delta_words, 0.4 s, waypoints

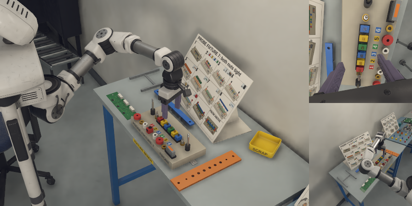R 65 957 1200, 0 100 0, -63 0 -77, 70. Base. Camera 1097, 0 61 79, 100 0 0

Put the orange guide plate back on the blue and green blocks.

R right 60 near 80 ccw 25 B500500500
